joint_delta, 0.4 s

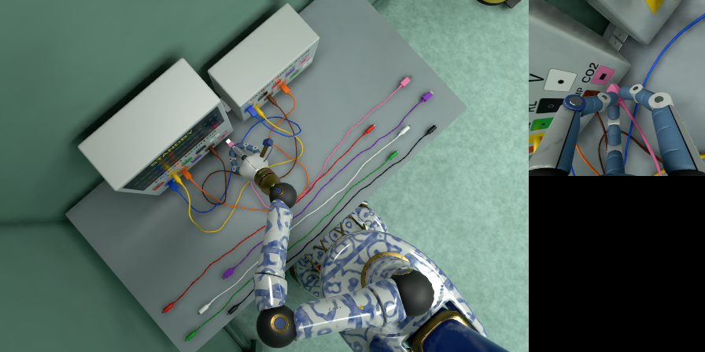R joints -65 78 -71 120 150 48 88, 644 78 59, 81 2 -59, -59 -7 -81, 8, tips 0 -7 143, 14 4 145, -14 2 145. Torso joints 562. Base. Camera 454 126 1274, 6 -5 -100, -66 -75 0

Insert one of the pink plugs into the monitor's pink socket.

R511489505477480477516492t500507496i478492487m522493487
